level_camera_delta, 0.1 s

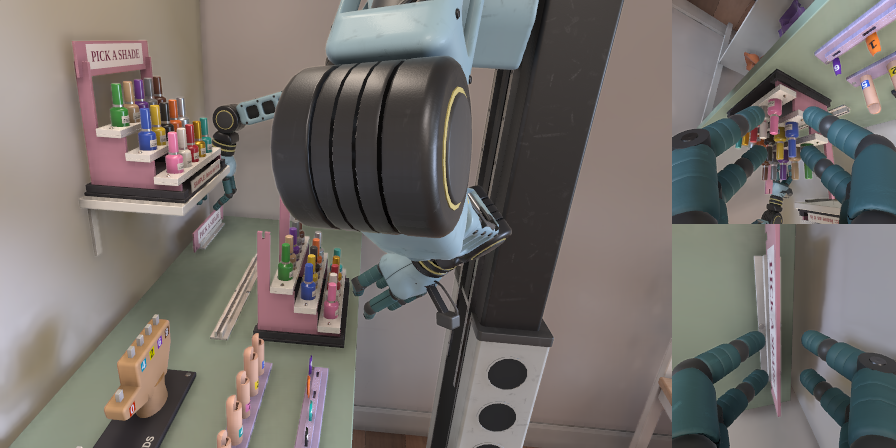R -302 410 1136, -26 96 1, -96 -26 5, 27, tips 18 -22 131, 19 22 131, -19 22 131, -19 -21 131. L 82 358 604, -37 77 52, -81 0 -58, 29, tips 19 22 131, 19 -23 131, -19 -22 131, -19 22 131. Base. Camera 511, 2 37 93, 100 -6 0

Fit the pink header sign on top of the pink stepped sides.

R495523501501502501499t500501500i500500500m500500500r500500500 L500500500500500500501t500500500i500499500m500500500r500500500 B500500500
